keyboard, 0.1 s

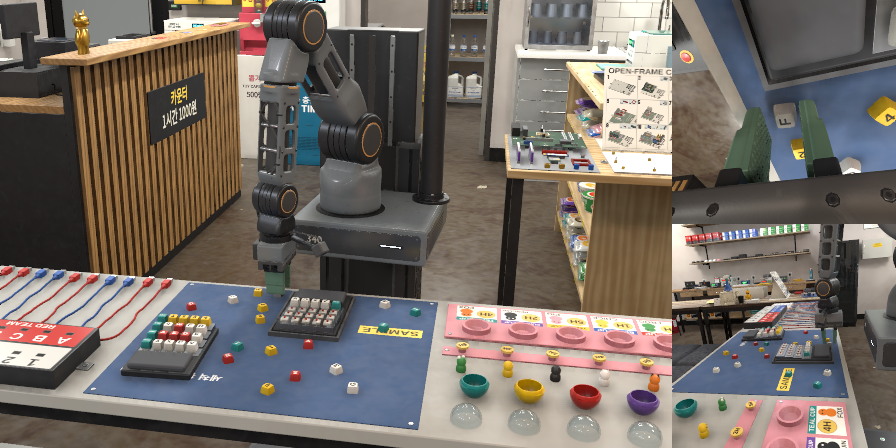R -117 626 1490, 1 100 2, -24 2 -97, 27. Base. Camera 651, 0 31 95, 100 0 0

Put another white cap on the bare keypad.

> f4
